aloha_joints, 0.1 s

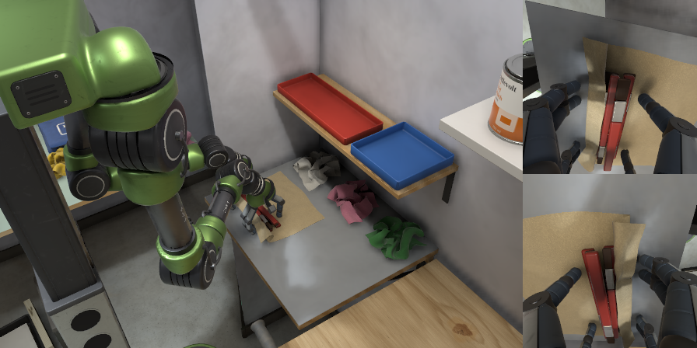R joints -47 2 87 -34 -61 -124, 431 65 921, 5 0 -100, -100 -1 -5, 82, tips 0 -50 145, 12 49 147, -12 49 147. L joints -6 -17 105 -9 -46 -167, 430 197 920, 5 0 -100, 100 6 5, 81, tips 0 49 146, 12 -49 147, -12 -49 147. Torso joints 816. Base. Camera -50 -884 1997, 35 68 -64, 86 -50 -7
[-0.106, -0.292, 1.833, -0.151, -0.806, -2.911, 0.64, 0.000, 0.049, 0.146, 0.012, -0.049, 0.147, -0.012, -0.049, 0.147, -0.816, 0.031, 1.522, -0.598, -1.063, -2.167, 0.65, 0.000, -0.050, 0.145, 0.012, 0.049, 0.147, -0.012, 0.049, 0.147, 0.816, 0.000, 0.000, 0.000]

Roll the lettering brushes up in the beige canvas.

[-0.103, -0.290, 1.833, -0.148, -0.807, -2.915, 0.65, 0.000, 0.050, 0.145, 0.012, -0.049, 0.147, -0.012, -0.049, 0.147, -0.815, 0.031, 1.520, -0.599, -1.062, -2.167, 0.65, 0.000, -0.050, 0.145, 0.012, 0.049, 0.147, -0.012, 0.049, 0.147, 0.816, 0.000, 0.000, 0.000]
